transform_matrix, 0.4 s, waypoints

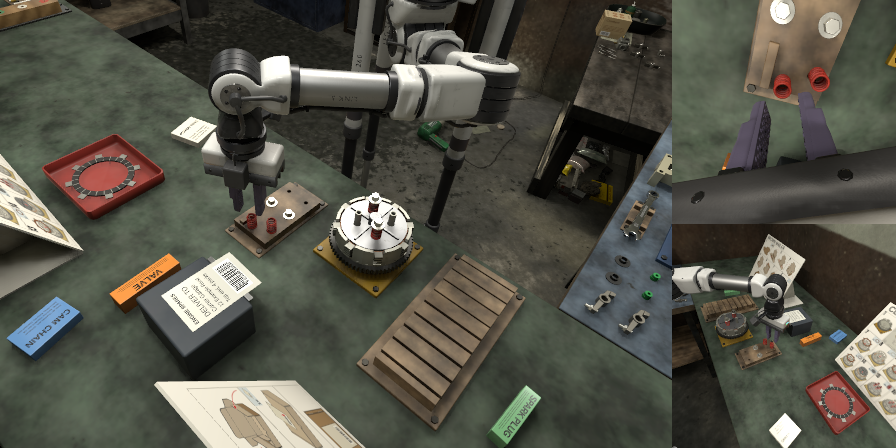R 753 -134 79, 0 0 -100, -16 99 0, 26. Base. Camera 1192 152 610, -64 -20 -74, -36 93 7
matrix: -0.987 -0.160 -0.003 0.753 -0.160 0.987 -0.002 -0.134 0.003 -0.001 -1.000 0.079; gripper: 0.026
base: 0.000 0.000 0.000

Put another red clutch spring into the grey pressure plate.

matrix: -0.987 -0.161 0.001 0.753 -0.161 0.987 -0.007 -0.134 0.000 -0.007 -1.000 0.061
